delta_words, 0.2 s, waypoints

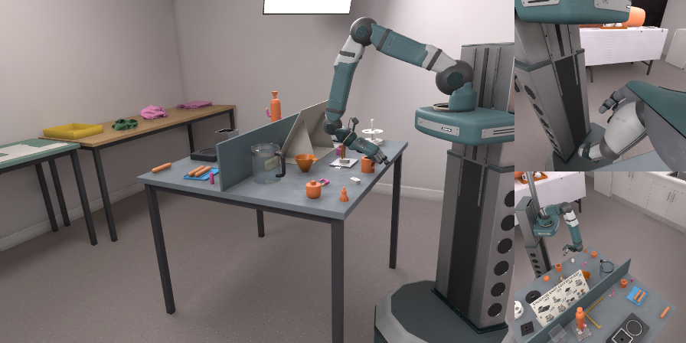R 456 448 1400, 59 77 26, 41 0 -91, 41, tips 15 9 124, 15 85 125, 7 44 74. Base. Camera 536, -2 31 95, 100 7 0

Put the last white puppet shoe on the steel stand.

R right 1 tipaway 0 open 1t500500500i500500500m500500500 B537501526
